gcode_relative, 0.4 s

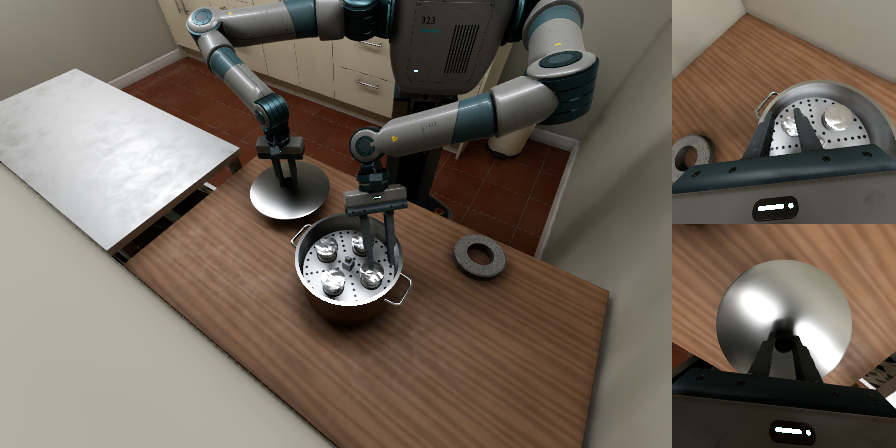R 389 -432 882, -1 0 -100, 8 -100 -1, 31. L 690 -123 973, 57 20 -80, 32 -95 0, 37. Base. Camera 1054 -147 1586, -59 -12 -80, -16 99 -4

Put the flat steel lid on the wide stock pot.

T1 G91 G1 X36.3 Y24.9 Z76.0 A0.0 B0.0 C0.0 S20.9
T2 G91 G1 X-47.3 Y72.4 Z4.1 A-2.8 B9.1 C-7.3 S60.6
M100 (base) -0.4 0.2 0.0
